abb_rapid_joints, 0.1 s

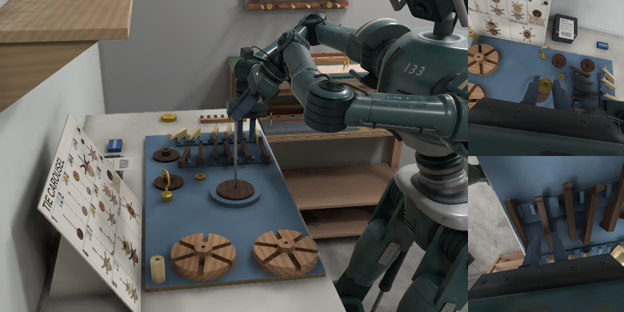R joints 86 82 -101 116 -99 79 -49, 361 -392 69, -1 -5 -100, 99 -10 0, 22. L joints 94 -10 -84 89 -126 95 87, 448 -166 245, 63 -11 -77, -16 -99 0, 27. Torso joints 439. Base. Camera 759 1068 756, -22 -87 -44, -97 24 1
T_ROB_R: MoveAbsJ [86.2,82.1,-100.7,116.2,-99.1,79.2,-48.8], vmax, fine, tool0;
T_ROB_R: g_MoveTo 22.2;
T_ROB_L: MoveAbsJ [93.6,-10.3,-83.6,89.4,-126.2,94.7,86.9], vmax, fine, tool0;
T_ROB_L: g_MoveTo 26.6;
Set_torso [438.8];
Set_base [0.0,0.0,0.0];

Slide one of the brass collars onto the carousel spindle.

T_ROB_L: MoveAbsJ [93.1,-10.3,-84.2,89.6,-126.6,94.4,87.3], vmax, fine, tool0;
T_ROB_L: g_MoveTo 0.0;
Set_base [-0.3,-0.2,0.0];
